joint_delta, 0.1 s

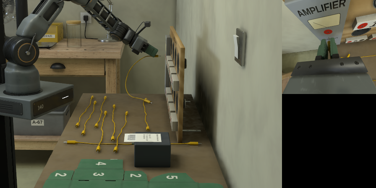R joints -63 34 97 -95 33 -61, 425 497 219, 78 36 -51, 42 -91 0, 11. Torso joints 504. Base. Camera 1282 -1488 568, -41 88 -25, 91 42 1

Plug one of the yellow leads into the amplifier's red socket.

R509519471509492482490 B500500500
